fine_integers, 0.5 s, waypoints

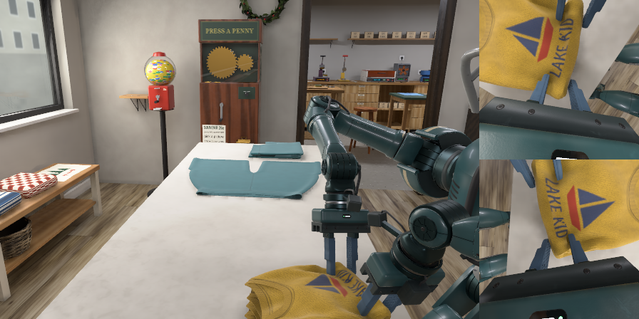R 395 -50 882, 11 38 -92, 99 -1 12, 36. L 396 71 883, 11 -37 -92, -99 0 -12, 39. Base. Camera 754 526 1296, -23 -93 -27, -97 24 0
39535,-4952,88235,-20398,-20671,-5231,3605,39572,7113,88254,20294,-20860,5267,3851,0,0,0

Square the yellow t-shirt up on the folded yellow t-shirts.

39896,-4945,87979,-20429,-20691,-5092,2623,40059,7097,88065,20255,-20897,5111,2612,0,1,0
